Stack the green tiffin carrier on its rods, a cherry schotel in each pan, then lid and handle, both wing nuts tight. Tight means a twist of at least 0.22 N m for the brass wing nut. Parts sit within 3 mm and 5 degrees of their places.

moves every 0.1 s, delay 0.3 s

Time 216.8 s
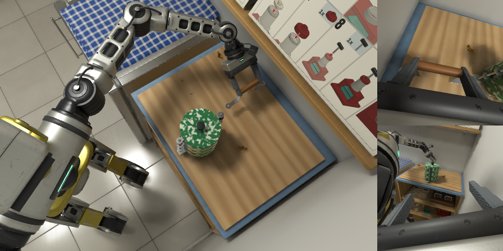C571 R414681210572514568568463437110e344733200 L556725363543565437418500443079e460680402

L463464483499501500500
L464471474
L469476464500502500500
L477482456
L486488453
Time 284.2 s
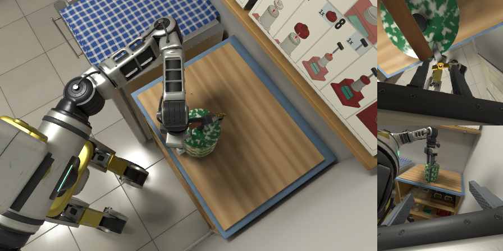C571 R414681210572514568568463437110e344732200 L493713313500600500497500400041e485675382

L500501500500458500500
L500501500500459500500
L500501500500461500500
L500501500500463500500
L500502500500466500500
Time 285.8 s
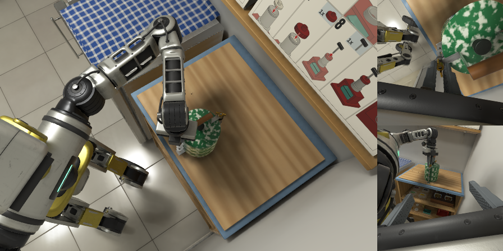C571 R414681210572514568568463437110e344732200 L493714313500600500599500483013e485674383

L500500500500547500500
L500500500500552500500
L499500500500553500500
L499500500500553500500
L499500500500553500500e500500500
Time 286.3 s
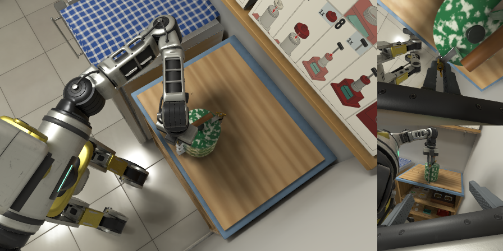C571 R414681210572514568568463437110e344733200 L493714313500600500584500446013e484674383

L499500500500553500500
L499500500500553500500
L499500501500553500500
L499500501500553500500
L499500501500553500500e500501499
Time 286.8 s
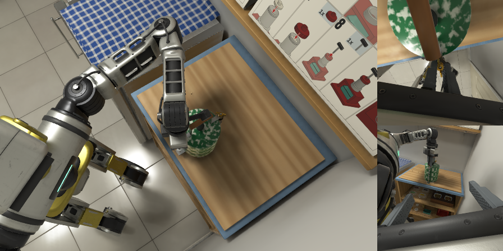C571 R414681210572514568568463437110e344732200 L493714313500600500502500400013e485675383

L500500500500553500500
L500500500500553500500
L500500501500553500500
L500500501500553500500e499498500
L500500501500553500500
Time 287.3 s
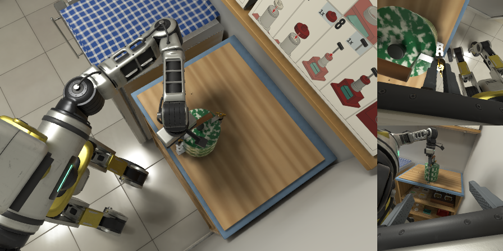C571 R414681210572514568568463437110e344732201 L493714313500600500419500442013e485676382

L501500501500553500500
L501500501500553500500
L501500500500552499500
L501500500500552499500
L501500500500553500500
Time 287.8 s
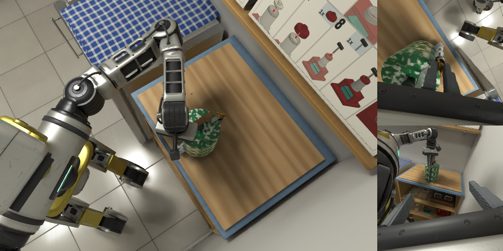C571 R413681210572514568568463437110e344732200 L493714313500600500406500535013e485677382

L501500500500553500500
L501500500500553500500e499499501
L501500500500553499500
L501500500500553500500
L501499500500553500500
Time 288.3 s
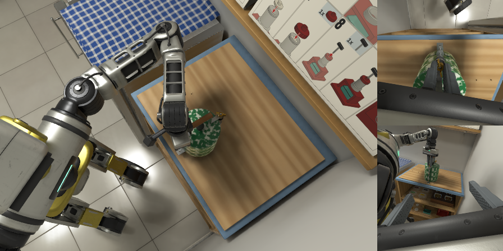C571 R413681210572514568568463437110e344732200 L493714313500600500476500597013e486679382

L501499500500553500500
L501500500500553500500
L501499500499553500500
L501499499499541500500e500499500
L501499499500520500500
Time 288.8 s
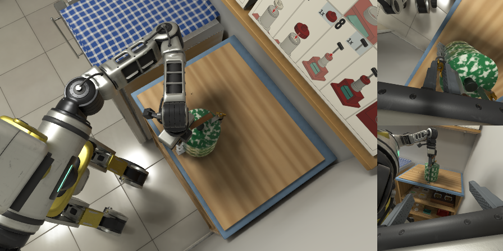C571 R414681210572514568568463437110e344732200 L493714313500600501567500574013e486680382

L500499500500506500500
hold
hold
L500499500500500500528
hold
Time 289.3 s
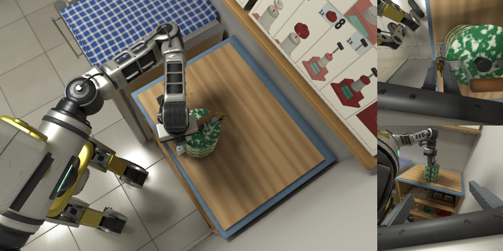C571 R414681210572514568568463437110e344732200 L493714313500600500597500526013e486680382

hold
hold
L500501500500487500500
L500501500500465500500
L500500500500450500500
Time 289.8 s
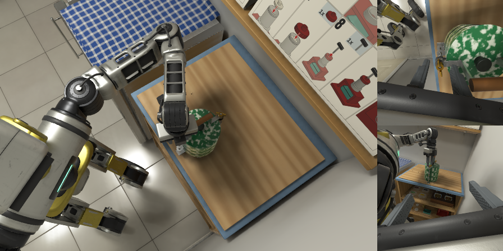C571 R414681210572514568568463437110e344732200 L493714313500600500597500526041e486680382

L500500500500445500500
L500500500500444500500e500496501
L500500500500443500500
L500499500500443500500
L500500500500444500500
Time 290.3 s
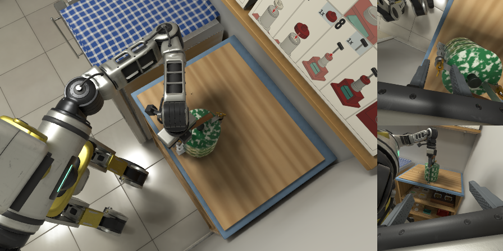C571 R414681210572514568568463437110e344732200 L493714313500600500562500578041e486680382

L500500500500444500500
L500500500500444500500e498496501
L500500500500444500500
L500500500500443500500
L500500500500443500500
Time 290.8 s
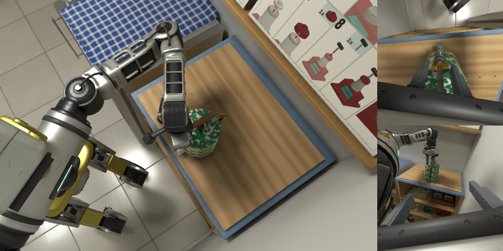C571 R414681210572514568568463437110e344732201 L493714313500600500464500593041e486679382

L500500500500444500500
L500500500500444500500e498495503
L500500500500444500500
L500500500500444500500
L500500500500444500500
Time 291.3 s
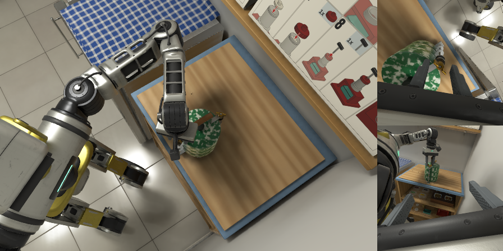C571 R414681210572514568568463437110e344732200 L493714313500600500400500506041e485677382

L500500500500443500500
L500500500500443500500
L500500500500444500500
L500500500500444500500e499495500
L500500500500444500500
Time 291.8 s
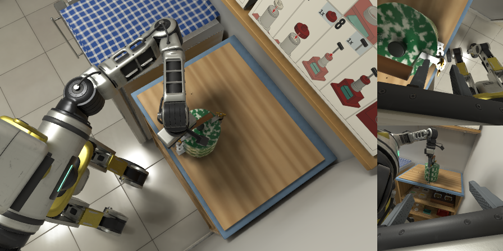C571 R414681210572514568568463437110e344732200 L493714313500600500436500423041e485676382

L500500500500444500500
L500500500500444500500
L500500500500444500500
L500500500500443500500
L500500500500443500500e499495500
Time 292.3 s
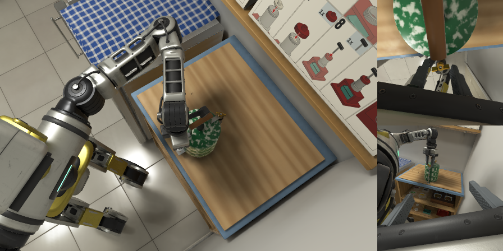C571 R414681210572514568568463437110e344732200 L493714313500600500533500406041e485675383

L500500500500456500500
L500499500500478500500
hold
L500500500
hold
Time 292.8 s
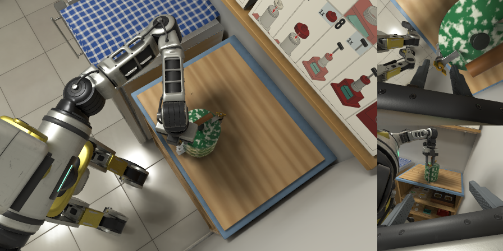C571 R414681210572514568568463437110e344733200 L493714313501600500597499475041e484674383

L500500500500501501460
L499500499
L500500499500500500500
hold
hold
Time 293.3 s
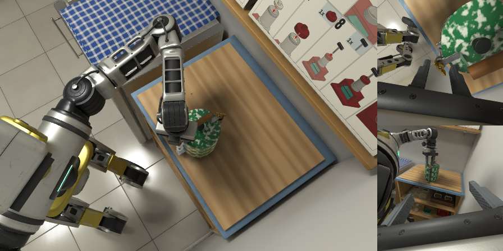C571 R414681210572514568568463437110e344732200 L493714313500600500598500480025e484674383

hold
L500500499500512500500
L500501499500534500500
L499501499500551500500
L499501499500556500500
L499501500500557500500
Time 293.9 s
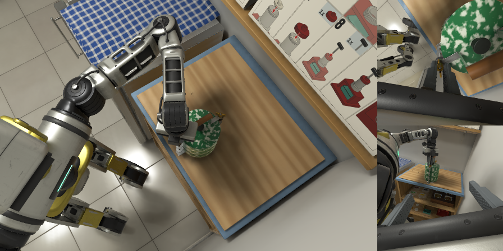C571 R414681211572514568568463437110e344733200 L493714313500600500596500473013e485674383

L498501500500557500500e499499501
L498501500500557501500
L499501500500557501500
L499501501500557500500
L499501501500557500500
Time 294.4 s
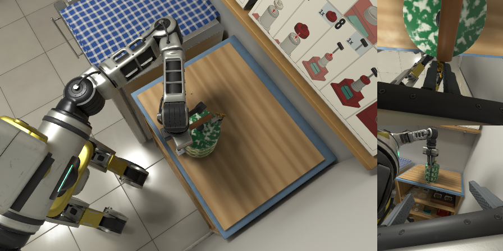C571 R414681210572514568568463437110e344732200 L493714312501600500532500405013e485675382

L499501502500557500500
L500501501501557500500
L500501502501557500500e500501500
L500501502501557500500
L501501502500556500500
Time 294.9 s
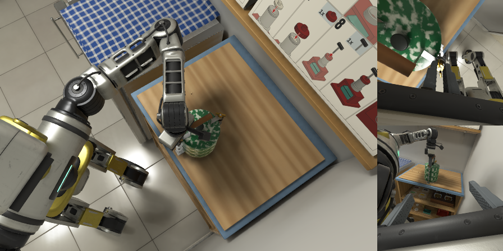C571 R413681210572514568568463437110e344732200 L493714312500600500427500432013e485677382

L501501501500556500500
L502501501500556500500e500501500
L502501501500557500500
L502501501500556499500
L502501501500556499500
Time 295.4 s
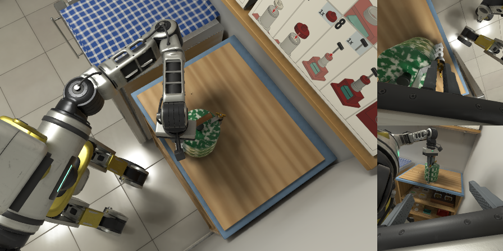C571 R413681210572514568568463437110e344732200 L492714312500600500402500519013e485678382

L503501501500556499500
L503501501500556499500e499501500
L503501500500556499500
L502501500500557499500
L502501500500557499500
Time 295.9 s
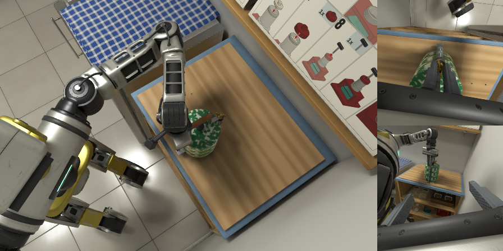C571 R413681210572514568568463437110e344732200 L492715312499600500466500594013e486679382

L502501500500556499500e500500501
L502501499499556500500
L501501499499557500500
L501501499500544500500
L501501499500522499500
